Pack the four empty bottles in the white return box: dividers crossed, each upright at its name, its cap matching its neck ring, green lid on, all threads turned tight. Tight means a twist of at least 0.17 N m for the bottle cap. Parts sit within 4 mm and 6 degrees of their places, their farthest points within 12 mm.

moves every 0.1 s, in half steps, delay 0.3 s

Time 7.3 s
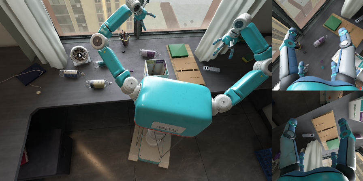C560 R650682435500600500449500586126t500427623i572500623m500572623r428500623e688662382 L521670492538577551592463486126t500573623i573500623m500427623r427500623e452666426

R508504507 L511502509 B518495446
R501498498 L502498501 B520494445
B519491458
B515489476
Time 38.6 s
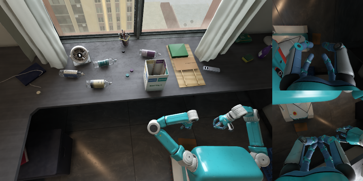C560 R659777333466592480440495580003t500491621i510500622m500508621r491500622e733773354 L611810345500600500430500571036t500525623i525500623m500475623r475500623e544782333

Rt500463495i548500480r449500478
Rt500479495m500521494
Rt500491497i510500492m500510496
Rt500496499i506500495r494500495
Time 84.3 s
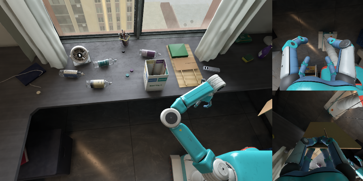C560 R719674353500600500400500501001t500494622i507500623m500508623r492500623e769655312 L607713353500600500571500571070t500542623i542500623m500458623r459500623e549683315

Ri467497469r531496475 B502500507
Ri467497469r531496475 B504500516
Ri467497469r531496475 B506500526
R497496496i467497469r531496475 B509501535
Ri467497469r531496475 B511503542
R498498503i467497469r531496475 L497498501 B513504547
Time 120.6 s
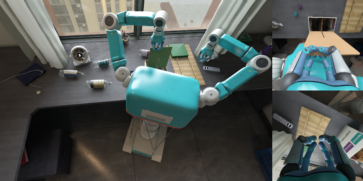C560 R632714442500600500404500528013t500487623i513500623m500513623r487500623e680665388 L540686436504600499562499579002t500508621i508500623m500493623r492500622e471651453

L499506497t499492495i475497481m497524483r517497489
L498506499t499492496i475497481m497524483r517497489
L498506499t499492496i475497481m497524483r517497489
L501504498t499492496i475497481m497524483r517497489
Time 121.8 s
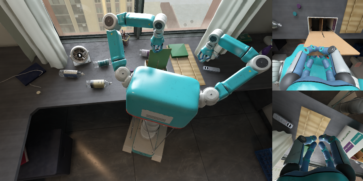C560 R632714442500600500404500528013t500487623i513500623m500513623r487500623e680665388 L541690436504600499562499579002t500508621i508500623m500493623r492500622e470652454

L500548500t499492495i475497481m497524483r517497489
L501566498500500500500t499493496i475497481m497524483r517497489
L501578498t499493496i475497481m497524483r517497489
L501584498t499490494i473497478m497526480r520497487e500526516
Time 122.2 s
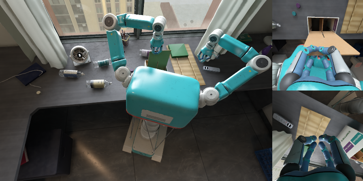C560 R632714442500600500404500528013t500487623i513500623m500513623r487500623e680665388 L540695436505600499562498579001t500508621i508500623m500493623r492500622e469655456

L499584497t499493496i475497481m497524483r517497489e502530517
L499584497t499493496i475497481m497523483r517497489e506536522
L500582500t499492495i474497479m497524482r518497488e509538521
L500576500t499489493i471497476m497528478r521497485
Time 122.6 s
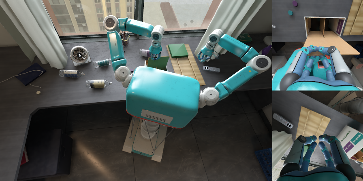C560 R632714442500600500404500528013t500487623i513500623m500513623r487500623e680665388 L541711436504600498562499579001t500508621i508500623m500493623r492500622e469660459

L499564497t499487492i469497474m497529476r524497483
L501548498t499487491i468497471m497530475r525497481
L500534500t499487491i468497471m497530475r525497481
L500526500t499487491i468497471m497530475r525497481
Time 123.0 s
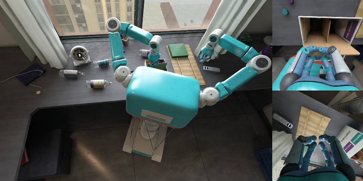C560 R632714442500600500404500528013t500487623i513500623m500513623r487500623e680665388 L540728436505600498562499579001t500508621i508500623m500493623r492500622e471668463

L501518498t499487491i468497471m497530475r525497481
Lt499489493i470497474m497528478r522497484
Lt499494497i475497481m496523484r517496489
L498498499t499494497i475497481m496523484r517496489
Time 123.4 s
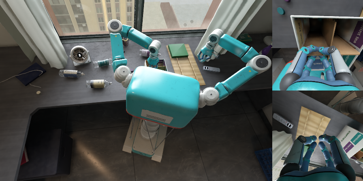C560 R632714442500600500404500528013t500487623i513500623m500513623r487500623e680665388 L540737436505600498562499579001t500507621i508500623m500493623r492500622e473672466

Lt499493496i475497481m496523484r517496489
Lt499493496i475497481m496524482r517496489
L500500500t499493496i475497481m496524482r517496489
L500504500t499493496i475497481m496524483r517496489
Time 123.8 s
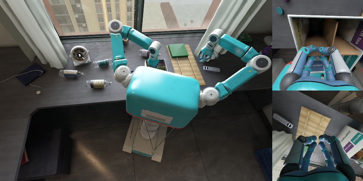C560 R632714442500600500404500528013t500487623i513500623m500513623r487500623e680665388 L540738436505600498562498579002t500508621i508500623m500493623r492500622e473673466

L501508498t499493496i475497481m496523483r517496489
L501508498t499493496i475497481m496524483r517496489
L499510497t499493496i475497481m496524483r517496489
L498510499t499493496i475497481m496524483r517496489
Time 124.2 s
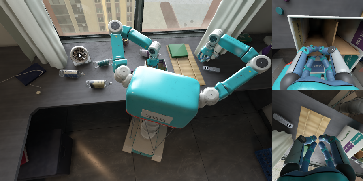C560 R632714442500600500404500528013t500487623i513500623m500513623r487500623e680665388 L540739436505600498562498579002t500508621i508500623m500493623r492500622e473674466

L498498499t499492495i474497479m496524482r518496488
Lt499490494i471497476m496526480r521496486
Lt499490494i471497476m496527479r521496486
Lt499490494i471497476m496526480r521496486
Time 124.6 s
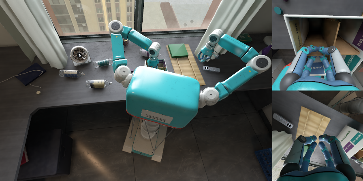C560 R632714442500600500404500528013t500487623i513500623m500513623r487500623e680665388 L541741436505600499562498579002t500508621i508500623m500493623r492500622e473674466

Lt499490494i471497476m496526480r521496486
Lt499490494i471497476m496526480r521496486
Lt499491495i474498479m498524482r519498487
Lt500496498i487498492m498512493r509498495
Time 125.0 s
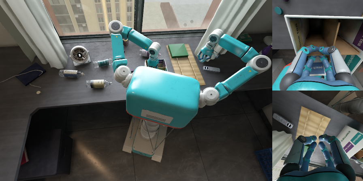C560 R632714442500600500404500528013t500487623i513500623m500513623r487500623e680665388 L541740436505600498562498579001t500508621i508500623m500493623r492500622e473674466

Lt500501500i501500500m500499500r499500500
Lt500502500i502500500m500498500r498500500
Lt500503500i503500500m500497500r497500500
Lt500504500i503500500m500497500r497500500
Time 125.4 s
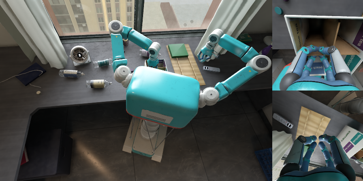C560 R632714442500600500404500528013t500487623i513500623m500513623r487500623e680665388 L541740436505600498562498579002t500508621i508500623m500493623r492500622e473674466

Lt500508501i509500500m500490500r492500501
Lt500509501i510500500m500489500r492500501
Lt500505501i507500500m500493500r494500501
Li503500500
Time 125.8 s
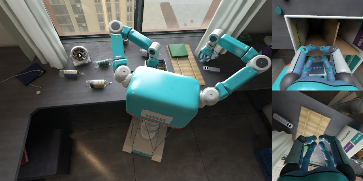C560 R632714442500600500404500528013t500487623i513500623m500513623r487500623e680665388 L541741436505600498562498579008t500511622i511500623m500490623r489500622e473674466

hold
hold
hold
L499492497
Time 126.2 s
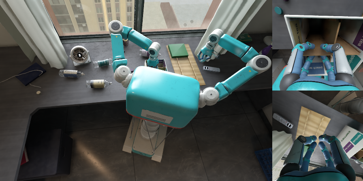C560 R632714442500600500404500528013t500487623i513500623m500513623r487500623e680665388 L540741436505600498562498579024t500519623i519500623m500481623r482500623e473675466

L499486497
L498482499
L500478500
L500466500
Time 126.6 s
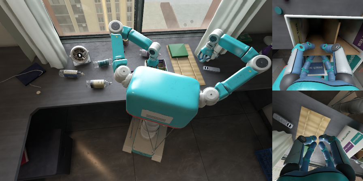C560 R632714442500600500404500528013t500487623i513500623m500513623r487500623e680665388 L540740436505600498562498579024t500519623i519500623m500481623r482500623e473674466

L499456497
L499448497
L499444497
L498452499
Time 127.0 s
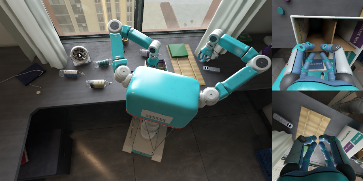C560 R632714442500600500404500528013t500487623i513500623m500513623r487500623e680665388 L540735436505600498562498579024t500519623i519500623m500481623r482500623e472672465

L498468499
L499482497
L501492498
hold
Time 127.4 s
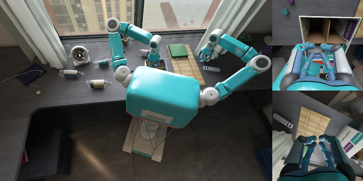C560 R632714442500600500404500528013t500487623i513500623m500513623r487500623e680665388 L540725436505600498562498579024t500519623i519500623m500481623r482500623e470667463

hold
hold
B497500502
B490500507
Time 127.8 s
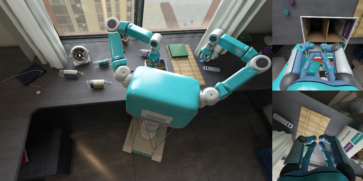C560 R632714442500600500404500528013t500487623i513500623m500513623r487500623e680665388 L540723436505600498562498579024t500519623i519500623m500481623r482500623e470666462

B481500514
B472500521
L497496494 B464500528
B456500535
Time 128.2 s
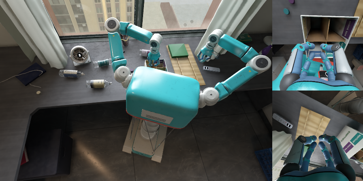C560 R631715441500600499404500527013t500487623i513500623m500513623r487500623e679665387 L540723435505600498561499579024t500519623i519500623m500481623r482500623e469666460

R498498499 B449500541
R497496496 B443501548
B438501553
L499498497 B435500561
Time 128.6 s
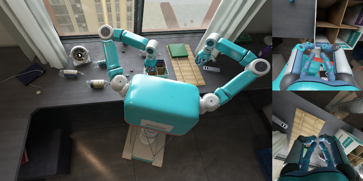C560 R623714431500600499402500521013t500487623i513500623m500513623r487500623e675665380 L532723419505600498556499583024t500519623i519500623m500481623r482500623e460666440

R498498499 B432500567
B430500569
B430500570
B431501570
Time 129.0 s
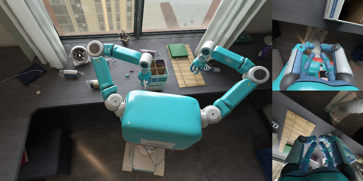C560 R610714412500600500401500511013t500487623i513500623m500513623r487500623e667665368 L521723391505600499548498588024t500519623i519500623m500481623r482500623e448666405

B434501569
B437501569
B442502565
B448503560
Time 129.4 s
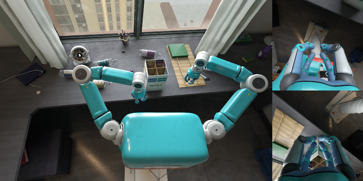C560 R597714390500600500400500497013t500487623i513500623m500513623r487500623e659665354 L512723357505600500535498594024t500519623i519500623m500481623r482500623e437666361

B455503557
B463503553
B471504546
B480504538
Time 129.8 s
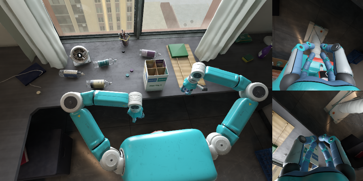C560 R588714371500600500401500486013t500487623i513500623m500513623r487500623e654665343 L507723329505600501524498597024t500519623i519500623m500481623r482500623e433666324

R502498501 B490505531
B500506521
R501500503 B509506513
R503500504 L503498504 B518506505
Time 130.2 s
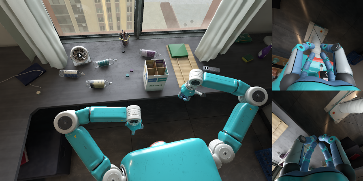C560 R583714362500600500402500478013t500487623i513500623m500513623r487500623e651665338 L505723313505600501517498599024t500519623i519500623m500481623r482500623e431666303

B527507499
B536506495
B544506494
B551506497
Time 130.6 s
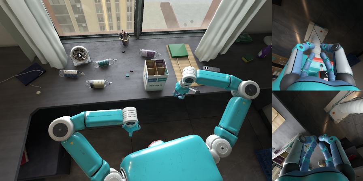C560 R574714367500600500404500471013t500487623i513500623m500513623r487500623e644665349 L501723313505600501509498600024t500519623i519500623m500481623r482500623e427666297

B557506499
B562506500
R500498500 B566505502
B569505503
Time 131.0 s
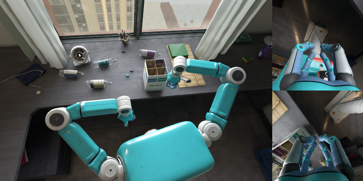C560 R564714386500600500406500467013t500487623i513500623m500513623r487500623e634665371 L493723329505600501505498600024t500519623i519500623m500481623r482500623e421666309

B570505505
B570505505
B570505504
B567505504
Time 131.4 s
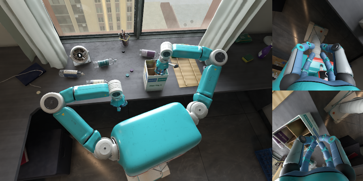C560 R548714414500600500408500461013t500487623i513500623m500513623r487500623e619665402 L480723352505600502499498600024t500519623i519500623m500481623r482500623e409666329

B563505503
B559505500
B554505497
B547505495
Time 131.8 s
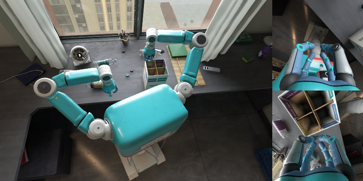C560 R528714442501600500411500455013t500487623i513500623m500513623r487500623e600665435 L465723376505600502492499600024t500519623i519500623m500481623r482500623e396666347

B539505493
B531505490
B522506485
B513506484
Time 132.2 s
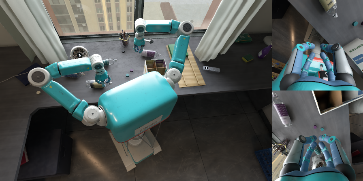C560 R512714463501600500413500450013t500487623i513500623m500513623r487500623e584665460 L452723394505600502486499599024t500519623i519500623m500481623r482500623e385666361

hold
hold
hold
hold
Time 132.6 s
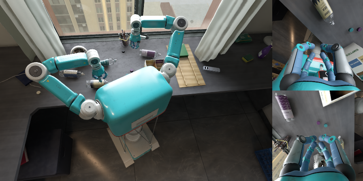C560 R507714471501600500413500450013t500487623i513500623m500513623r487500623e579665468 L448723402505600502486499599024t500519623i519500623m500481623r482500623e380666369

hold
hold
hold
hold
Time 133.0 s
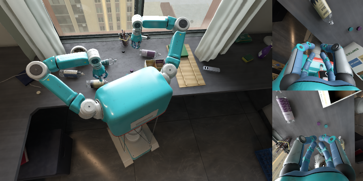C560 R509714471500600500413500451013t500487623i513500623m500513623r487500623e581665467 L448723402504600502488498599024t500519623i519500623m500481623r482500623e380666371

hold
R499496497t500496500i503500500m500503500r496500500 L500496504t500504500i503500500m500496500r496500500 B500500500
R497496494500498500500t500488500i512500500m500511500r488500500 L501494510502502501500t500513500i512500500m500488500r487500500
R492498489500496500500t500480500i520500500m500520500r480500500 L503494520502504501500t500520500i520500500m500480500r479500500
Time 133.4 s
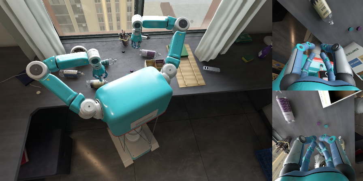C560 R509714471500600500413500451013t500487623i513500623m500513623r487500623e581665467 L448723402504600502488498599024t500519623i519500623m500481623r482500623e380666371

R486506488500496500500t500475500i526500500m500526500r474500500 L501492535502506501500t500525500i526500500m500474500r474500500
R484520488500496500500t500481500i521500500m500521500r479500500 L498498549503510502500t500527500i528500500m500472500r472500500
R485528487500494500500 L499502555505512503500t500527500i529500500m500471500r471500500
R486536485 L501506560504512505500t500523500i527500499m500473499r473500499
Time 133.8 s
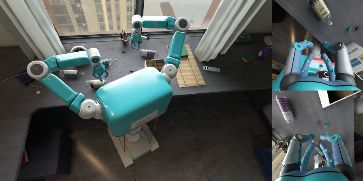C560 R508714469501600500413500450032t500476623i522500623m500522623r478500623e580665467 L449722404504600503489498599045t500530623i528500623m500472623r472500623e381666372

R486542485500496500500 L500512564504512505500t500514500i518500499m500482499r482500499
R485546487500494500500 L500516564505512503500t500508499
R486548488500494500500 L501520563505512503500m500497500
R487548486501494503500 L501522563505512503500t500502500
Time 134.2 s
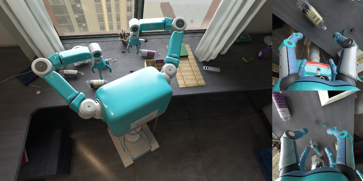C560 R504720467501600500415501447071t500458623i542500623m500541623r459500623e576667469 L448723417502600505498495600111t500562624i562500624m500438624r438500624e384668378

R489546487501496503500e484514507 L501522563505514503500
R488546489500496500500 L501524560504514505500
R486548488500496500500 L501526560504512505500
R489550487500496500500 L501526560505512503500
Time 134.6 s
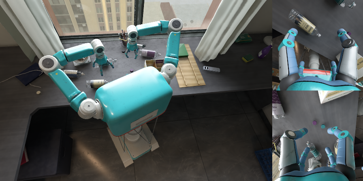C560 R501731465500600500417500444072t500458623i543500623m500542623r458500623e573671472 L448728431501600508507492599126t500570623i571500623m500429623r429500623e389673386

R490548490500496500500 L502528558505512503500
R488546489500494500500 L500530557504512505500
R488548489 L500530557506512506500
R491550488502496501500 L502532558506512506500
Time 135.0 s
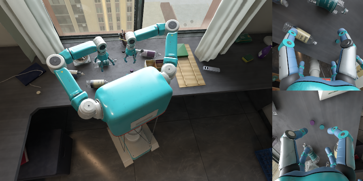C560 R498742462500600500419500441072t500458623i543500623m500542623r458500623e568676474 L448734445499599510517490598126t500571623i571500623m500429623r429500623e394678393

R491548488502496501500e478522506 L502532558504512505500
R490548490500496500500e478524506 L501532556504512505500
R490548490499496502500e476530505 L501534556504512505500
R490548490499496502500e481530505 L501536556505512503500
